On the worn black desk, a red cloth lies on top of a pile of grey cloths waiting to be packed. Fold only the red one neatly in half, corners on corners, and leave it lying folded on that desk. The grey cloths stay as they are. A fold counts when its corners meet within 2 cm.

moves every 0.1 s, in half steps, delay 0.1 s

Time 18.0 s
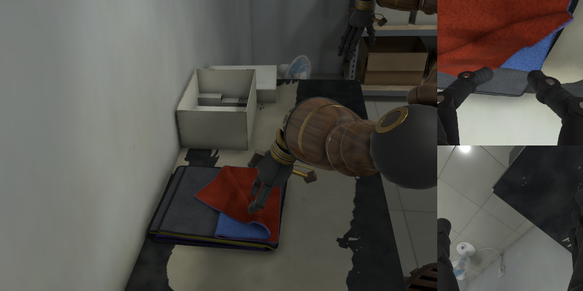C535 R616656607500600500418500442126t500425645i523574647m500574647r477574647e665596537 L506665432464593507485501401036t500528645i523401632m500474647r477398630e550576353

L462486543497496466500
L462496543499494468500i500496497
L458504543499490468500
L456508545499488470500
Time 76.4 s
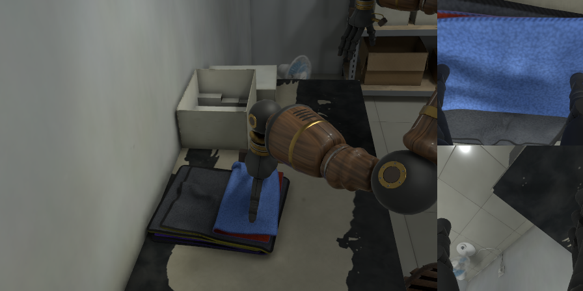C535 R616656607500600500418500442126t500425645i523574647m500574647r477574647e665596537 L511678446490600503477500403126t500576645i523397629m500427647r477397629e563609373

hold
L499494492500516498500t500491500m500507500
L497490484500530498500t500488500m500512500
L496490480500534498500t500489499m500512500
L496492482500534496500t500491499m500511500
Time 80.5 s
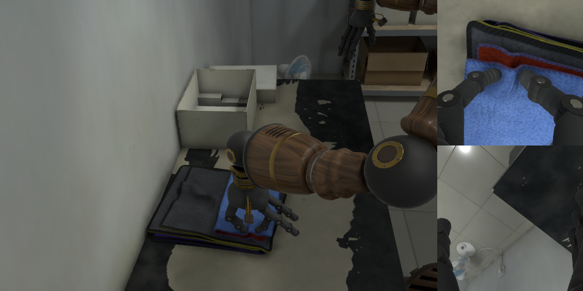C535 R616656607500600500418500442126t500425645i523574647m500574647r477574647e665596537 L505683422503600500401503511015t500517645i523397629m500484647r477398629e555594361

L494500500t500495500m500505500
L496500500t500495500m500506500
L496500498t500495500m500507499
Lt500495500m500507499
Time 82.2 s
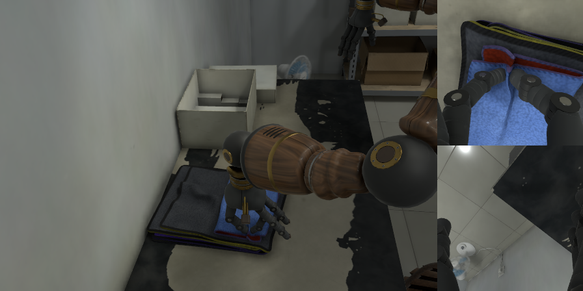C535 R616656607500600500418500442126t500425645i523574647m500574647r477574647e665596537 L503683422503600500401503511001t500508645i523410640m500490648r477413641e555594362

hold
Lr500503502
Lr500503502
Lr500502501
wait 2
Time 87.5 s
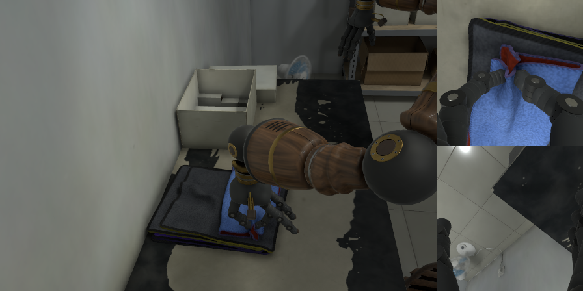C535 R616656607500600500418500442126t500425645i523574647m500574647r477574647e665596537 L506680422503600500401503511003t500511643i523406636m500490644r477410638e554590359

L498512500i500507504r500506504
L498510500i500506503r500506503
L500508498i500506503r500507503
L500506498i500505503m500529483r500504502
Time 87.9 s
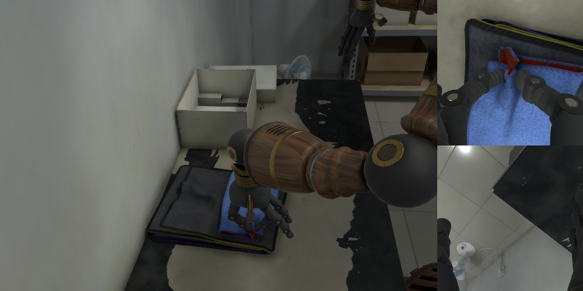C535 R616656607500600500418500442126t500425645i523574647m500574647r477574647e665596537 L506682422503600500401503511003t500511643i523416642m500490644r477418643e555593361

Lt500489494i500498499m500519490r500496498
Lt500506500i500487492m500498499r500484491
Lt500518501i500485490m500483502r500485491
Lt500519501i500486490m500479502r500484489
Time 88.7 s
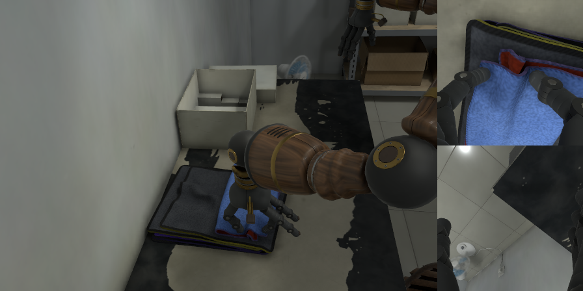C535 R616656607500600500418500442126t500425645i523574647m500574647r477574647e665596537 L506683422503600500401503511045t500533645i523398630m500470646r477398630e555593361

Lt500498500m500504499
Lt500490498i500503503m500512497r500504503
Lt500483497i500506505m500520494r500506505
Lt500483496i500506505m500519494r500506505
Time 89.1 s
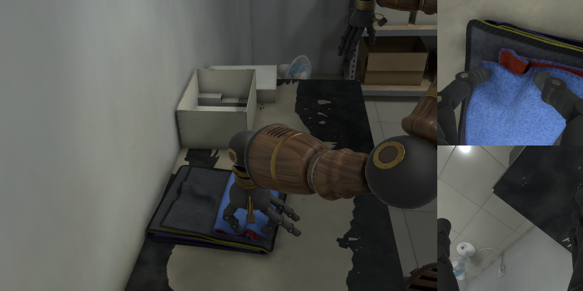C535 R616656607500600500418500442126t500425645i523574647m500574647r477574647e665596537 L506683422503600500401503511036t500531644i523399631m500478645r477400631e555593361

Lt500489498i500506505m500510498r500506505
Lt500495500i500506505m500501502r500507505
Li500507505m500497503r500507504
L500498500t500501502i500504503m500495503r500507504
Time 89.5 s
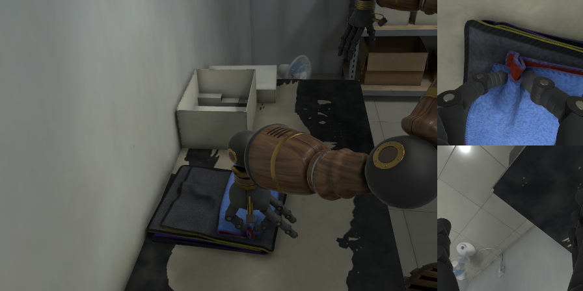C535 R616656607500600500418500442126t500425645i523574647m500574647r477574647e665596537 L506683422503600500401503511012t500519642i523406637m500489643r477408637e555593361

L500494500i500500499r500505503
L500488500i500497498m500497502r500500501
L502484500i500496496m500498501r500496498
L504484500i500493495m500498501r500494496
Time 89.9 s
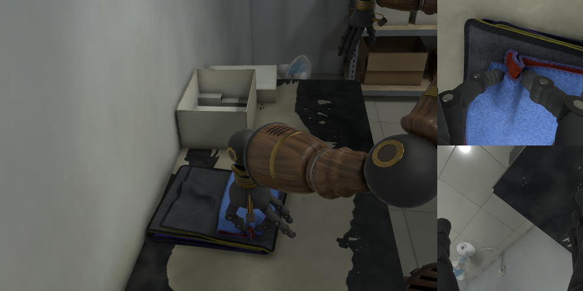C535 R616656607500600500418500442126t500425645i523574647m500574647r477574647e665596537 L506682422503600500401503511017t500520644i523409639m500485645r477412640e555592360

Lt500500501i500493495r500494496
Li500493495r500494496
Lt500501501i500492493m500496501r500490492
Lt500510500i500496496m500488500
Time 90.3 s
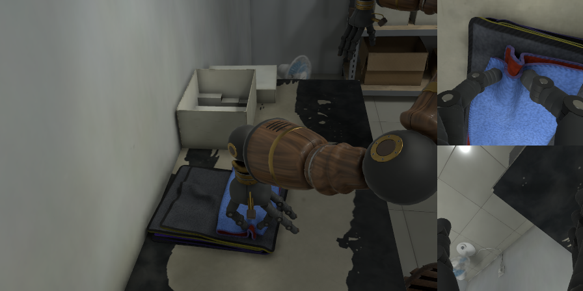C535 R616656607500600500418500442126t500425645i523574647m500574647r477574647e665596537 L506680422503600500401503511019t500520645i523402633m500484646r477404635e554590359

Lt500510500i500496496m500488500
Li500496496
Li500496496
hold
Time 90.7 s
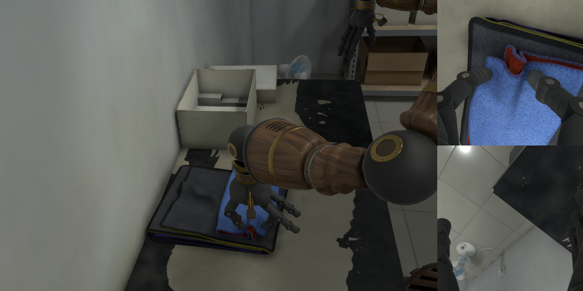C535 R616656607500600500418500442126t500425645i523574647m500574647r477574647e665596537 L506680422503600500401503511038t500529645i523401633m500473646r477398629e554590359

L500494502
L497486510
L494484520
L494490526i500496496
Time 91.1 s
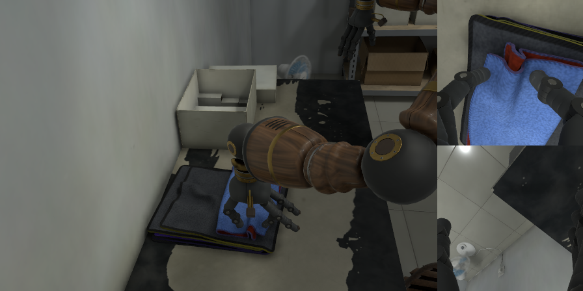C535 R616656607500600500418500442126t500425645i523574647m500574647r477574647e665596537 L506678423503600500401503511041t500530645i523402633m500471646r477397629e553589360

L492498527
L488504525
L490512521
L495520512i500496496
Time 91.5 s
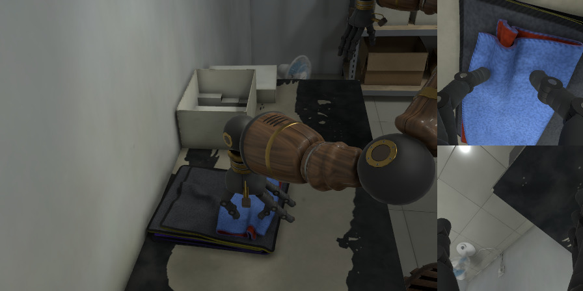C535 R616656607500600500418500442126t500425645i523574647m500574647r477574647e665596537 L503678430503600500401503511041t500530645i523402633m500471646r477397629e555597367

L498524502
L500520500
L500512500t500508500m500492500
L502506500t500518500i500496496m500482500
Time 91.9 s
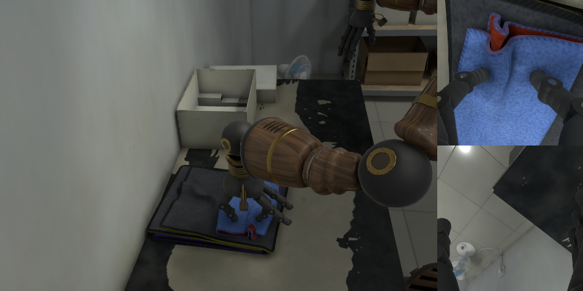C535 R616656607500600500418500442126t500425645i523574647m500574647r477574647e665596537 L503682431503600500401503511041t500530645i523402633m500471646r477397629e556601369

Lt500520500m500480500
Lt500518499m500483499
Lt500514499m500488500
Lt500510499i500496496m500493500
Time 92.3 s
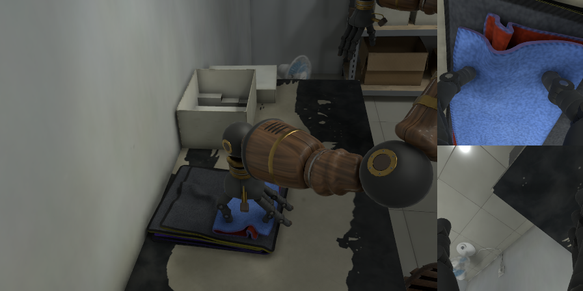C535 R616656607500600500418500442126t500425645i523574647m500574647r477574647e665596537 L503683431503600500401503511075t500546645i523402634m500453646r477397629e557601369

L498496498t500512498m500490499
L500490498t500510499m500493499
L500482500t500507499m500499500
L500474500t500499501i500495495m500503501
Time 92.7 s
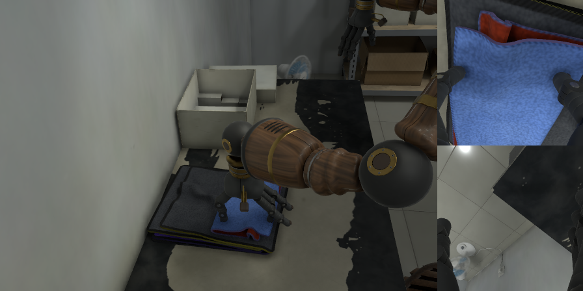C535 R616656607500600500418500442126t500425645i523574647m500574647r477574647e665596537 L503682431503600500401503511099t500559644i523403634m500443646r477397629e556600368

L500474500t500487502i500496496m500512502r500502502
L500486500t500493502i500495495m500504501r500500501
Lt500494501i500495496m500508500r500501501
Lt500488500i500498498m500520499r500503503
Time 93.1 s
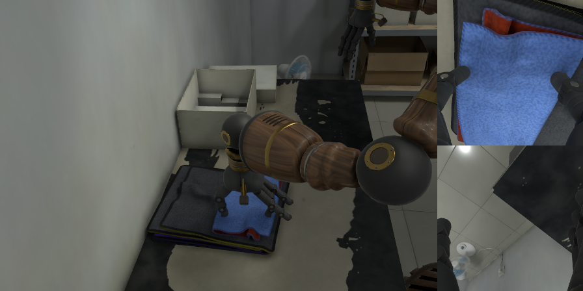C535 R616656607500600500418500442126t500425645i523574647m500574647r477574647e665596537 L503678431503600500401503511084t500552645i523402634m500450647r477397629e554597367

Lt500478499i500502502m500533496r500506505
L502500494t500503500i500496497m500496500r500498498
L503502484t500508500i500496497m500482501
L506504476i500496496m500479501
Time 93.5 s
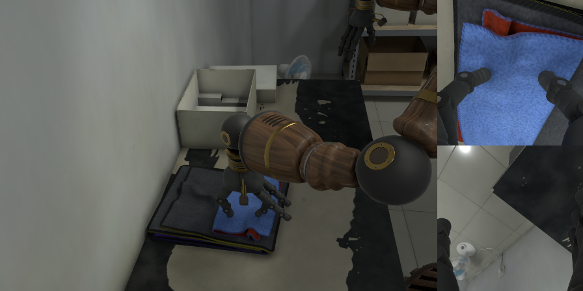C535 R616656607500600500418500442126t500425645i523574647m500574647r477574647e665596537 L503678430503600500401503511051t500540645i523403634m500471646r477402633e554597366

L508504473i500497497
L512506475
L516508479
L520510482
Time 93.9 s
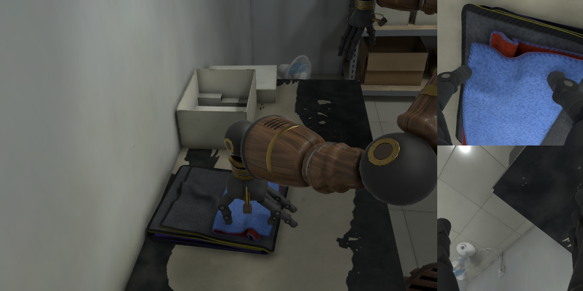C535 R616656607500600500418500442126t500425645i523574647m500574647r477574647e665596537 L505679424503600500401503511082t500551645i523398630m500451647r477398629e554591360

L523510486
L525508488
L525504488
L527500490
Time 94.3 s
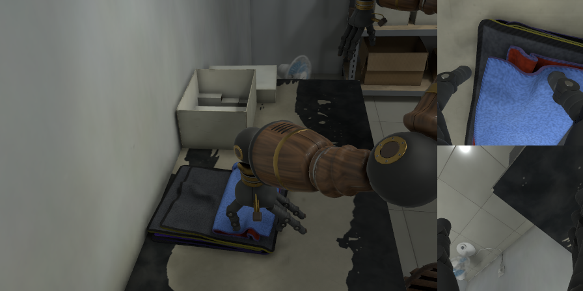C535 R616656607500600500418500442126t500425645i523574647m500574647r477574647e665596537 L511681421502600500401502511082t500551645i523398629m500451647r477398629e555588357

L527500490
L527500490
L527498490
L529498492
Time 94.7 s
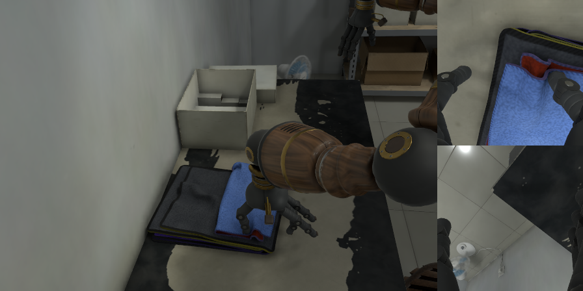C535 R616656607500600500418500442126t500425645i523574647m500574647r477574647e665596537 L516681419502600500401502511083t500551645i523398629m500451647r477398629e555585354

L529500492
L529500490
L527500492
L527498492t500501500
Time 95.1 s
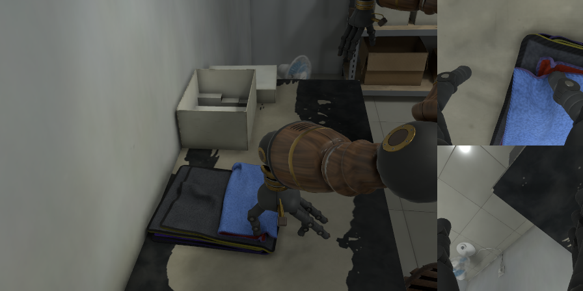C535 R616656607500600500418500442126t500425645i523574647m500574647r477574647e665596537 L523681417502600500401502511083t500551645i523398629m500451647r477398629e555580351

L527498492
L527498492
L527494494t500500499
L522486496
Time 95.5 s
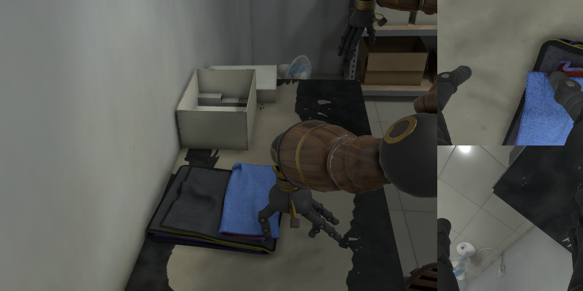C535 R616656607500600500418500442126t500425645i523574647m500574647r477574647e665596537 L529681416502600500401502511084t500552645i523398629m500451647r477398629e554575349

L514478499
L508480501
L504488500
L500496500t500500501
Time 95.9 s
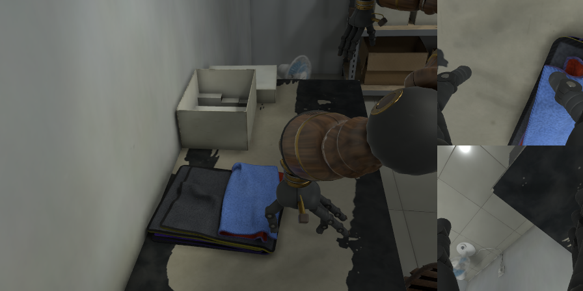C535 R616656607500600500418500442126t500425645i523574647m500574647r477574647e665596537 L531677416502600500401502511083t500552644i523398629m500451647r477398629e548566350

hold
hold
L484496503t500492500m500507500
L465492507t500488500m500512500
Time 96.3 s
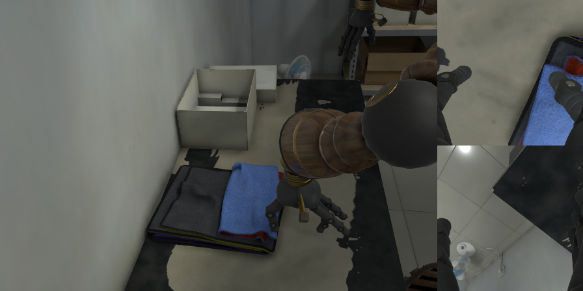C535 R616656607500600500418500442126t500425645i523574647m500574647r477574647e665596537 L531677416503600500401503511083t500552645i523398629m500451647r477398629e548567350

L457490510m500512500
L455492510t500493500m500512500
L453494510t500495500m500512500
L451498510t500492500m500511500
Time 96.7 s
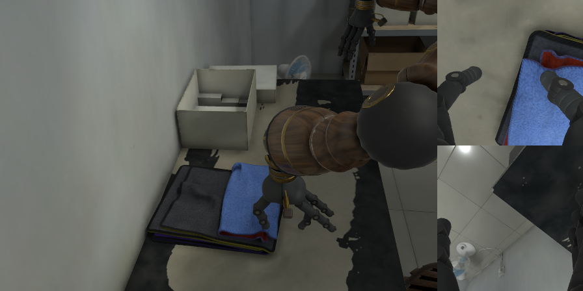C535 R616656607500600500418500442126t500425645i523574647m500574647r477574647e665596537 L523675418503600500401503511060t500542645i523398629m500463647r477398629e547569352

L451500510500500502500t500489500m500505500
L453500510t500495500
L453500510t500493498i500502502m500512497r500502502
L453500510t500496500i500499500m500502500r500499500
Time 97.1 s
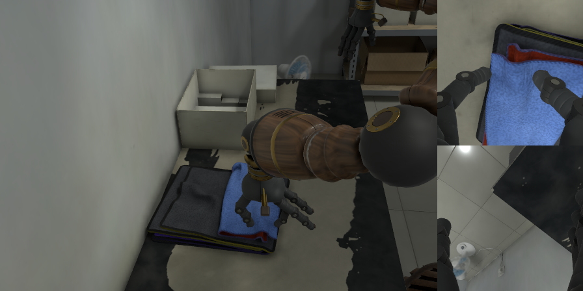C535 R616656607500600500418500442126t500425645i523574647m500574647r477574647e665596537 L511675420503600500401503511043t500533645i523398629m500473647r477398629e550580355

L453502510t500494499i500501501m500507498r500501501
L457508508t500487497i500504503m500514495r500503503
L467520505t500498500i500499499m500496501r500499499
L480528502r500498498
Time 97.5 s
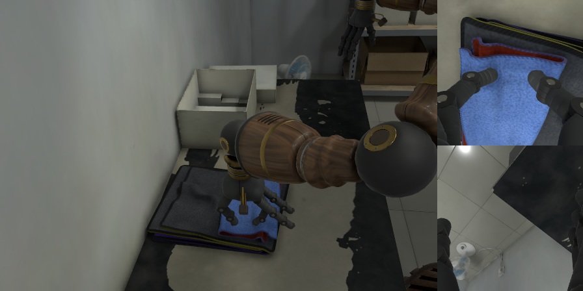C535 R616656607500600500418500442126t500425645i523574647m500574647r477574647e665596537 L501677422503600500401503511021t500524643i523402633m500485643r477400631e552590362

L492528501i500497498
L500522500t500498501i500497497m500503501
L504510498t500496501m500505500
L506502499m500505500
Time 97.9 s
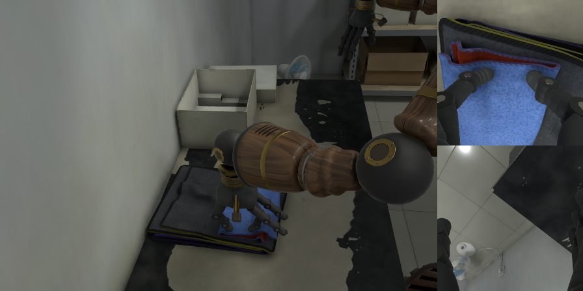C535 R616656607500600500418500442126t500425645i523574647m500574647r477574647e665596537 L499682422502600500401502511033t500526645i523400631m500476647r477397629e554595364

L506500499t500495500m500506500
L506500499t500494500
L504500498t500494500m500506500
L504500498t500494500m500506500
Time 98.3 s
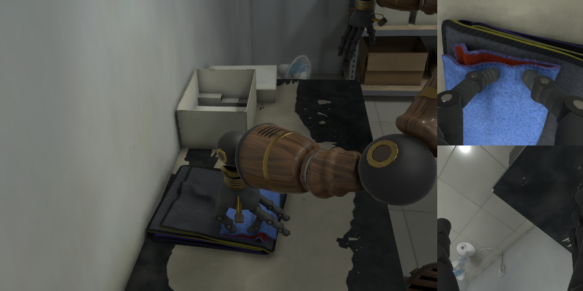C535 R616656607500600500418500442126t500425645i523574647m500574647r477574647e665596537 L500682422502600500401502511021t500521645i523398629m500482647r477397629e554594364

L506500499t500494500m500506500
L506500499t500494499m500506499
L506500499t500494499m500507499
L506500499t500494500m500506500
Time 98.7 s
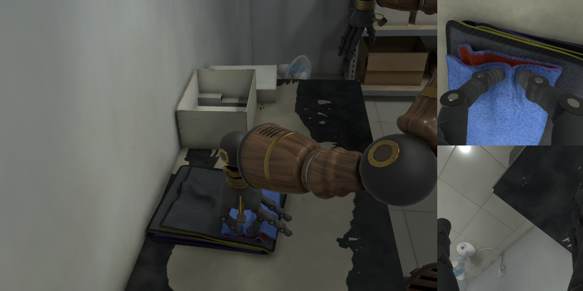C535 R616656607500600500418500442126t500425645i523574647m500574647r477574647e665596537 L501682422502600500401502511008t500515645i523398629m500489647r477397629e554594363

L506500499t500495500m500505500
L506500499t500495500m500506500
Lt500494499m500507499
Lt500498499m500508499
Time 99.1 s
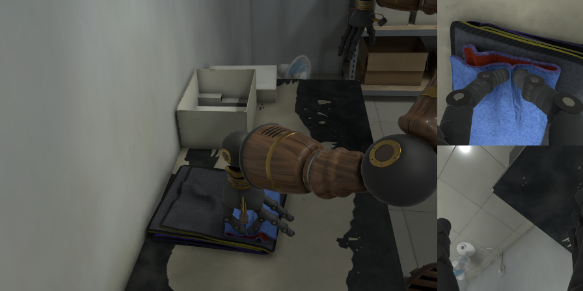C535 R616656607500600500418500442126t500425645i523574647m500574647r477574647e665596537 L503682422502600500401502511002t500512646i523398629m500493648r477397629e555593362

L500500500t500488495i500502502m500516492r500503502
Lt500479489i500506505m500529482r500506505
Lt500471484i500506505m500537473r500506505
Lt500472485i500506505m500537474r500506505
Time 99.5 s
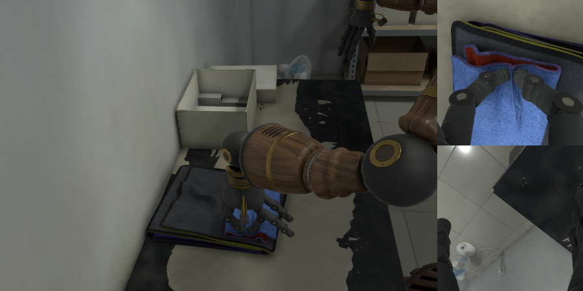C535 R616656607500600500418500442126t500425645i523574647m500574647r477574647e665596537 L503682422502600500401502511000t500512646i523402633m500494648r477402633e555593362

Li500506505r500506505
Li500507505r500507505
L500498500i500507505r500507504
L498494498500502500500i500506504r500507504
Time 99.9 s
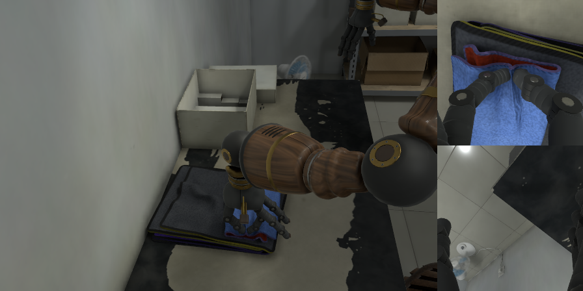C535 R616656607500600500418500442126t500425645i523574647m500574647r477574647e665596537 L503682422502600500401502511000t500512646i523409639m500494648r477410639e554593362

L494492496500504500500i500506504r500507504
L491494493500508500500r500507504
L489496493500512500500r500507504
L489498493500510500500i500501500r500505503
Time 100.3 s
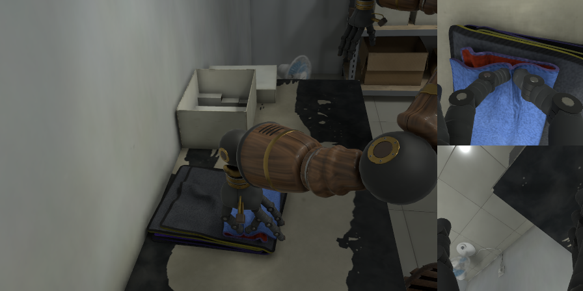C535 R616656607500600500418500442126t500425645i523574647m500574647r477574647e665596537 L501681421502600500401502516000t500512646i523415642m500494648r477417643e553592362

L489498493500508500500r500504502
L488498495500508500500
L488498495500508500500i500503501r500501500
Li500504502r500501500
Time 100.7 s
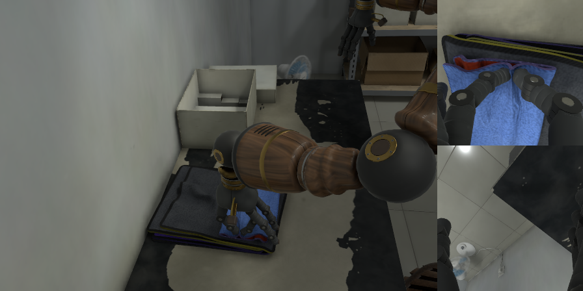C535 R616656607500600500418500442126t500425645i523574647m500574647r477574647e665596537 L498681419502600500403502523000t500512646i523416643m500494648r477422645e552591362

L498500498i500504502
Li500504502
hold
hold
hold
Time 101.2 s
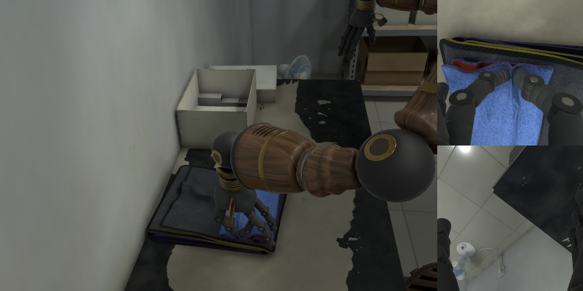C535 R616656607500600500418500442126t500425645i523574647m500574647r477574647e665596537 L498681419502600500403502523000t500512646i523421645m500494648r477423645e552591362

L496500498i500501500
L490502497
L488504499
L492506499
L496506500
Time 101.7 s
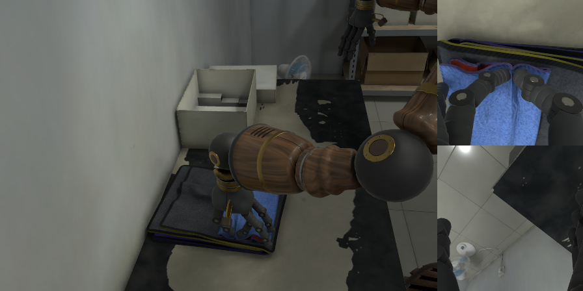C535 R616656607500600500418500442126t500425645i523574647m500574647r477574647e665596537 L496681419502600500403502523000t500512646i523423645m500494648r477423645e552592363

L498504500t500473485
Lt500480489i500493497m500528482r500493497
Lt500493496i500486492m500509494r500484491
Lt500503499i500480487m500494499r500481488
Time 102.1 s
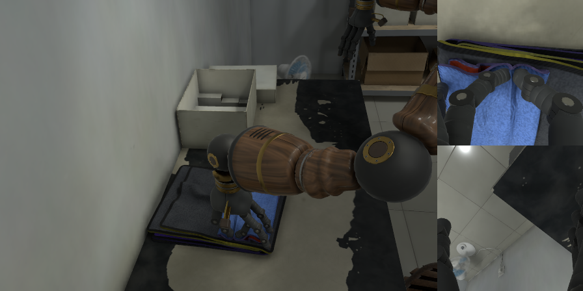C535 R616656607500600500418500442126t500425645i523574647m500574647r477574647e665596537 L496682419502600500403502523000t500512646i523421644m500494648r477421645e553593364

Lt500505499i500484489m500492499r500484489
Lm500492500r500489492
Lt500505500i500495496m500493500r500493495
Li500496497
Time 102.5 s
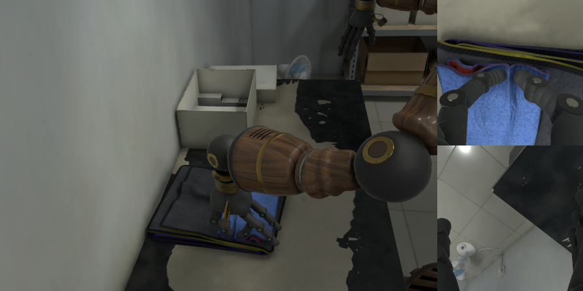C535 R616656607500600500418500442126t500425645i523574647m500574647r477574647e665596537 L495682419502600500403502523009t500514644i523402632m500487646r477401632e553593364

Lt500508501m500492500
L498500500t500514500m500487500r500499499
L496500500t500514500m500487500
L494500501t500512500m500489500
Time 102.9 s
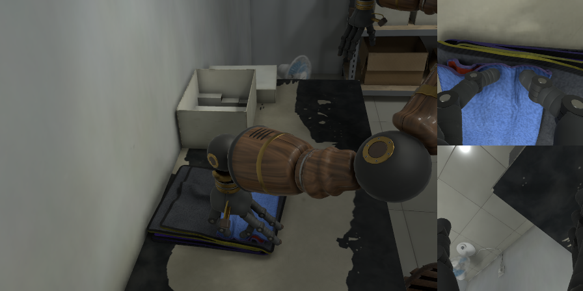C535 R616656607500600500418500442126t500425645i523574647m500574647r477574647e665596537 L495682419502600500403502523029t500523645i523398629m500477646r477399631e553594365

L494500501r500498498
L494500501t500496499i500501501m500506499r500499499
L496500502t500484496i500505505m500522494r500502502
L496500502t500475492i500506505m500534487r500505504
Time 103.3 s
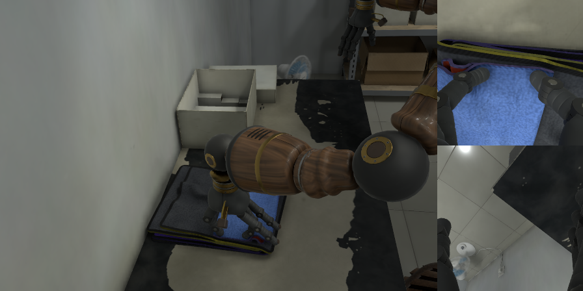C535 R616656607500600500418500442126t500425645i523574647m500574647r477574647e665596537 L494682419502600500403502523037t500528644i523398630m500474645r477399631e552594366

L496500502t500478493i500506505m500528488r500507506
L496500500t500488497i500506505m500511497r500507505
L498498500t500495500i500506504m500503502r500505504
L500492500t500500501i500502501m500497503r500501500
